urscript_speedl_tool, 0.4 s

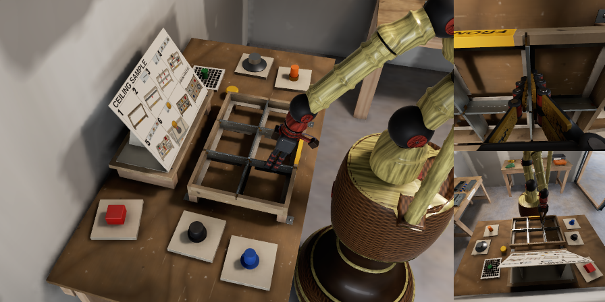R 127 1073 888, -26 96 7, -27 0 -96, 4. Base. Camera 1978, -2 75 66, 100 2 0

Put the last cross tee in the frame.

speedl(in_tool([0.001, 0.001, 0.006, 0.00, 0.00, 0.01]), a=5)
rq_move(212)
set_base([0.000, 0.000, 0.000])
